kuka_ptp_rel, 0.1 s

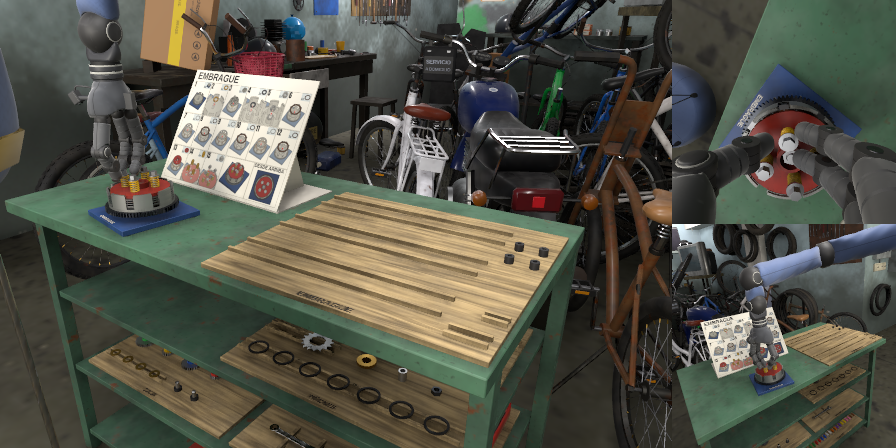R joints 83 3 -97 82 -82 -7 167, 732 182 108, 0 0 -100, 100 5 0, 19, tips 0 -21 177, 15 20 178, -15 20 178. Torso joints 784. Base. Camera -171 -511 403, 90 24 -37, 25 -97 0

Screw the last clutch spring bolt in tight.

PTP_REL {A1 0.53, A2 -0.02, A3 -0.54, A4 0.19, A5 0.41, A6 0.62, A7 -0.78}
GRIP(17.8)
SET_torso({t1 1.3})
